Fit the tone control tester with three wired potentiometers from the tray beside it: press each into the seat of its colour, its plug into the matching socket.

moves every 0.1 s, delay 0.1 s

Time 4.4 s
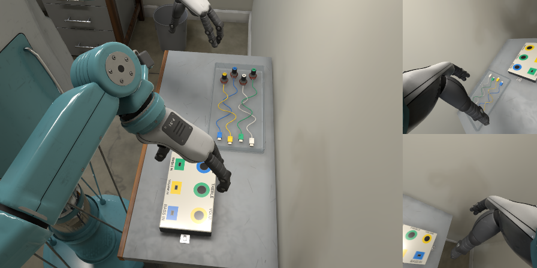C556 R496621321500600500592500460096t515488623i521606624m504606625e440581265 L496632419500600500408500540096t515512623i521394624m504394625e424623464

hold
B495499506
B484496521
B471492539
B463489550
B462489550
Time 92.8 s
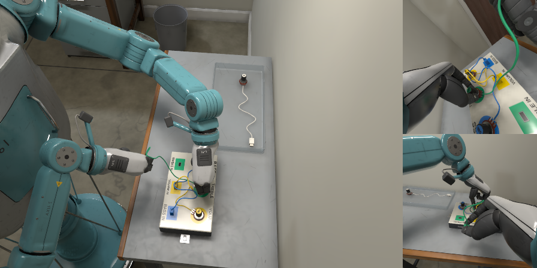C556 R465679359521582554593500464000t515536624i517554626m506545563e410669278 L501692346502600498493503600003t515466624i516441626m507456563e458652427

L497523509
L497526510
L497525510
L497525510
L498519507
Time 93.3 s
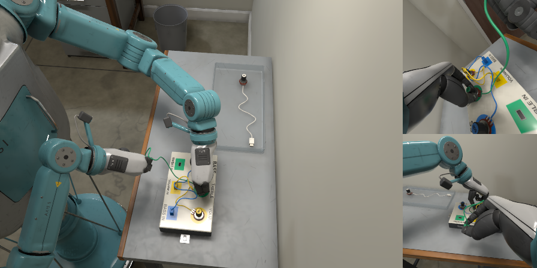C556 R465679359521582554593499464000t515536624i517554626m506545563e410669278 L501694347504600495493506600002t514465623i515440626m507456563e456654429

L499512503
L500505501
L501499499
L501497499
hold
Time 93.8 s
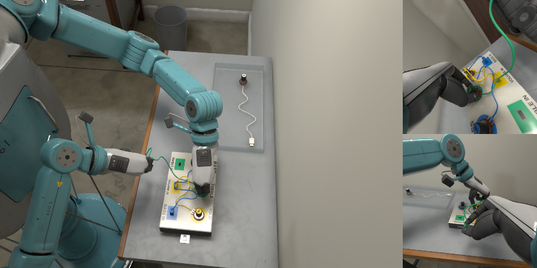C556 R466679359521582554593500464000t515536624i517554626m506545563e411669278 L501693346501600499493502600003t515466624i516441626m507456563e458653427

L500497500
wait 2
L500498499t500493498i501508498
L501499499t499500500i500499500
Lt500501500
Lt500501500i500498500
Lt500501500i499498500
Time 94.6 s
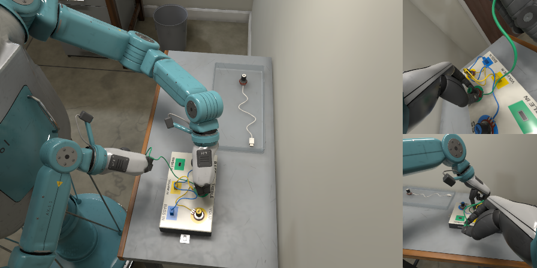C556 R466679359521582554593500464000t515536624i517554626m506545563e410669278 L501693346502600499493501600006t515468624i516439626m507456563e458652427

Lt500502500i499497500
R501500502 L499496500t500505500i499494500m500500503
R502500505 L500490500t500505500m500501504
R504500510500498500500 L505482503500499500500t500503500i500497500m500502506
R506500513499496499500 L510477506500497500500m499500507
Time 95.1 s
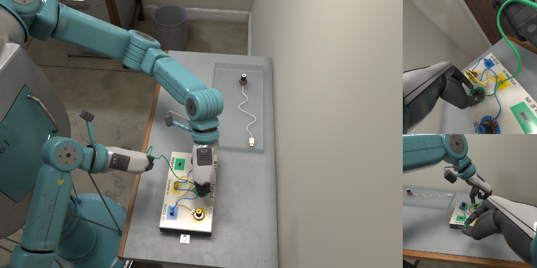C556 R466679361520582554594500465000t515536624i517554626m506545563e411669280 L502689346502600499492501600013t515473624i515433626m507457567e459651427

R509500514499494499500 L517476513500495501500t500499500
R513501514499492499500 L522479521500493501500
R518501510499492499500 L525487534500490501500m500500502
R521501505499493499500 L526495544501487500500m500500502
R524503499e511490496 L521502548501486500500
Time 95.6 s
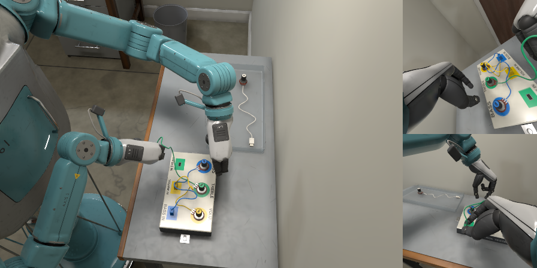C556 R474680367515583554597497477000t515536624i517554626m506545563e417666282 L513680361501600499477501597013t515472624i515433626m506457573e460646434

R526506496 L515506546500487501500
R524509494500500499500 L509509537500490501500
R519510495 L506509526500493500500
R513508496 L503507513
R507505498500500500500 L501504504501499500500
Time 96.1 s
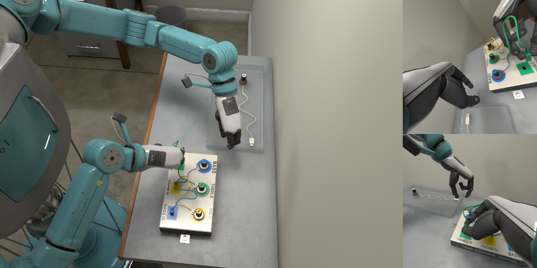C556 R485684365515583554598497479000t515536624i517554626m506545563e419663281 L518684377501600499462501592013t515472624i515433626m506457574e456646444

R504503499 L500503500
R502502499
L500501500
R500501500
hold
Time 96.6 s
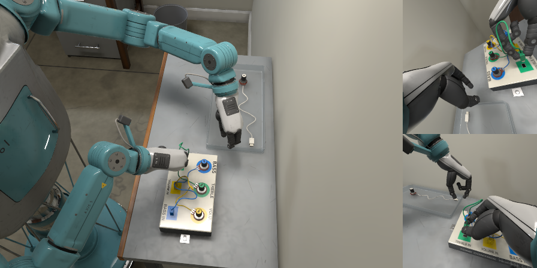C556 R486685364515583554598497479000t515536624i517554626m506545563e419663281 L518684378500600500462500592013t515472624i515433626m506457574e456646444

hold
R500500500
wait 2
R500505500 L493492502498500500500
R500509500 L485484504495500501500e493496518
R500510500 L476481507493500501500
R500509500 L470484508492500501500
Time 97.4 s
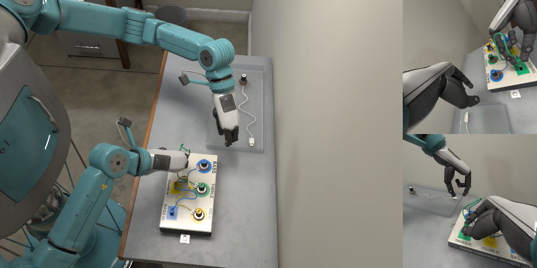C556 R486687365515583554598497479000t515536624i517554626m506545563e418664281 L514680378500600496462504592013t515472624i515433626m506457574e453645451

R500508500 L470489507492500501500
R500506500 L474494506492500501500
R500505500 L481498504494500501500
R500504500 L489500503497500501500
R499505500 L495500501
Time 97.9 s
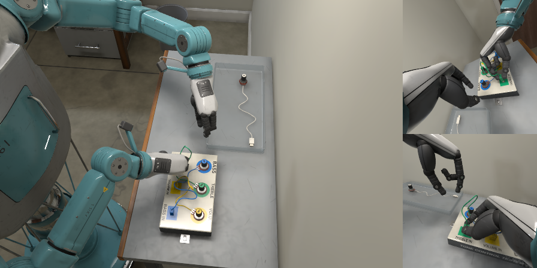C556 R486691365515583554598497479000t515536624i517554626m506545563e417665281 L501676381499599483461515591013t515472624i515433626m506457574e444646461

R499505499 L498500501499500501500
hold
R500504500
R500504500
hold
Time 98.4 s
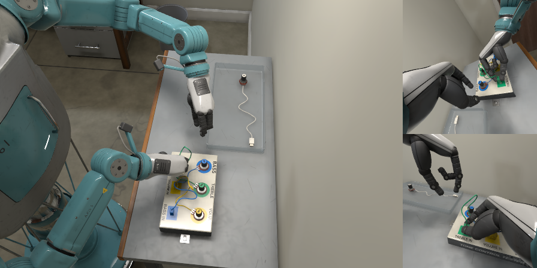C556 R486691365515582555598496479000t516536624i517554626m506545563e417666281 L500676381498598482461516591013t515472624i515433626m506457574e443646461

hold
L493503496
L484506493501500499500
L473511488
L469515485
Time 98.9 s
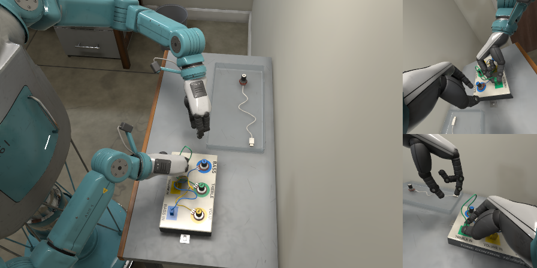C556 R486691365515582555598496479000t516536624i517554626m506545563e417666281 L495677379499599483461515591013t515472624i515433626m506457574e441647463

L473518484
L481519485
L489517488i500501499
L495515493
L499513497
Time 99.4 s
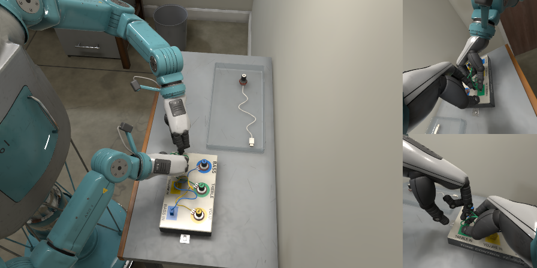C556 R486691364515582555598496479000t516536624i517554626m506545563e417666281 L484686372499599483461515591012t515472624i515434625m506457574e438652461

L500513500
R500505500 L499513502
L498516503
L498517503i499499501
R500501500 L497520504i499498501
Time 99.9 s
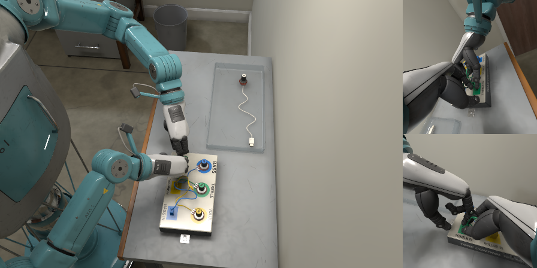C556 R486692364515583554598496479000t515536624i517555626m506545563e417666282 L484690371501598480461518590012t515472624i515435624m506456574e436653462

L497518504
L498515503
L500506501i500499502
L501497500
L504486503
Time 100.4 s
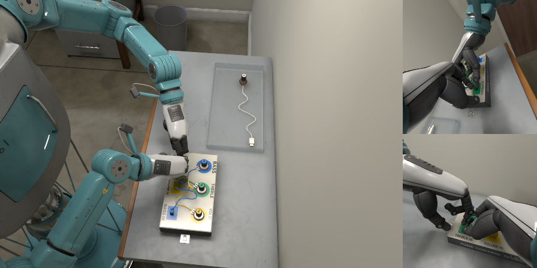C556 R486692364515583554598497479000t515536624i517555626m506545563e417666281 L484690372499598482461517591013t515473624i515433626m506456574e436653462

R500500500 L509476508
R500499500 L521472515
L532474519i500501499
L533480517
R500499500 L526488512
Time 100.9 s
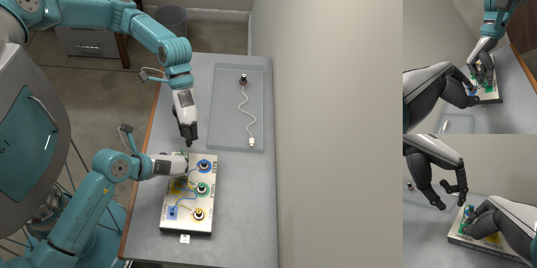C556 R486692364515583554598497479000t515536624i517555626m506545563e417666282 L494678378499599483461515591013t515472624i515433626m506456574e442646462

L516494507
L507498504
L502500501
hold
hold
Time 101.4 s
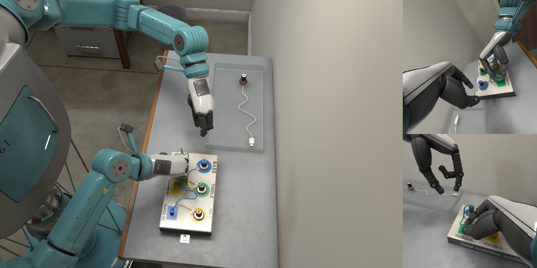C556 R486692364515583554598497479000t515536624i517555626m506545563e417666282 L500676381499599483461515591012t515472624i515434625m506456574e444646461

hold
Rt501512496i502487495 L500498500
R500500500t501504499i501497498m500499504 L500496501
Rt500494500i499507499m500499509 L500493501501499500500
Rt500491501i498511500m500500507 L500490501
R500499499t500491500i498512500m500500504 L500487501501499500500
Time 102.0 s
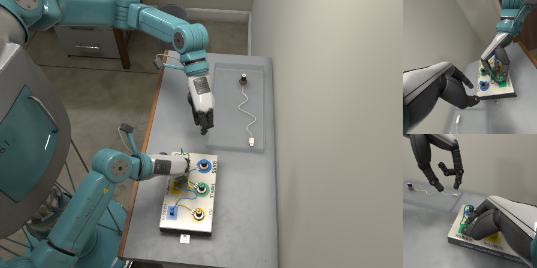C556 R486692365515583554598497479005t515532624i516560625m506544570e417666282 L500673381499599484461514591012t515472624i515434625m506456574e444644461

R499497497i499508500m500500502e502497496 L500484501501498501500
R497491493t500498500i500502500m500500502e502495491 L500476502501497501500
R495485490m500500502 L501469503502497500500
R491478487m500500502 L501467504502496500500
R487473484 L501470504503496500500
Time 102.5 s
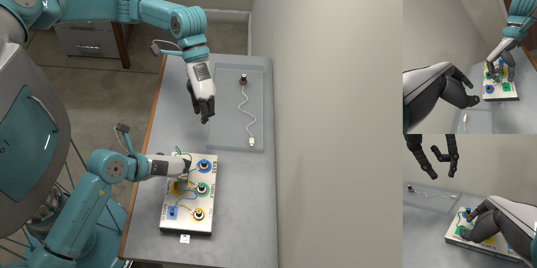C556 R484686361515583554598497479013t515527624i515567625m507544573e417664277 L500660383499599486456512589012t515472624i515434625m506456574e447639462

R482468483 L501480504503495500500
R479466482500499500500e501491480 L501490505503494500500
R483466475498496501500e503484474 L501497506504493501500
R490468467496493501500e503478467 L502499505504493501500
R499470457494490502500 L502500505504493500500
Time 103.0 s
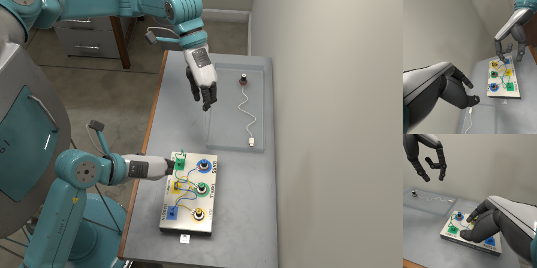C556 R475669348512584553599496484013t515527625i515566625m507544574e417658264 L501654386500600493446506584012t515472624i515434625m506456574e449636462

R504472450493487503500 L501500506504494500500
R507472449493486503500 L501500506504494500500
R507475452493487502500 L502500505504494500500
R505482465495491501500 L501500504503495501500
R503490480497495501500
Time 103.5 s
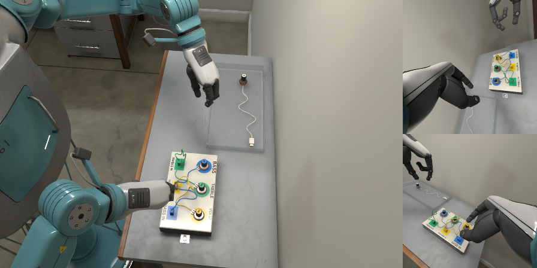C556 R477656324499590544600499505013t515527625i515566625m507544574e415642246 L502654389500600499437501578012t515472624i515434625m506456574e450634462

R502495490499497501500 L500501501501499500500
R501497495
R501499497
R500500498499500501500 L500500500
hold
